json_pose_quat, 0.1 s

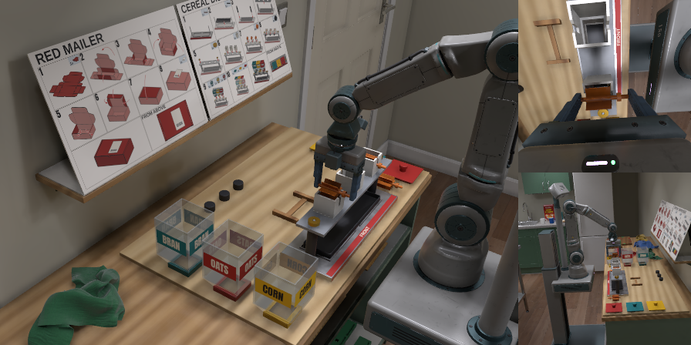R 352 56 208, 0 1 -100, -100 -2 0, 85. Base. Camera -115 1111 967, 46 -71 -54, -82 -57 4
{"arm": {"position": [0.352, 0.056, 0.208], "rotation": [0.003, -0.715, 0.699, 0.004], "gripper": 0.085}, "base": [0.000, 0.000, 0.000]}

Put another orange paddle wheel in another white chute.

{"arm": {"position": [0.352, 0.056, 0.191], "rotation": [0.004, -0.715, 0.699, 0.004], "gripper": 0.079}}
